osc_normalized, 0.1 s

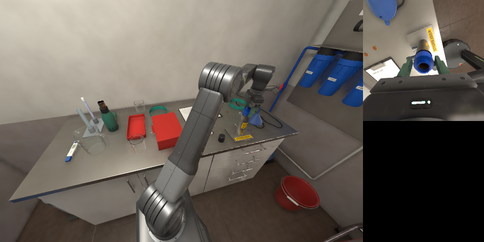R 366 -569 190, 0 0 -100, -96 30 0, 59. Base. Camera -87 -27 610, 74 -21 -64, -28 -96 0

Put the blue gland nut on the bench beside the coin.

[0.000, 0.000, 0.000, 0.000, 0.000, -0.325, -0.06, 0.000, 0.000, 0.000]
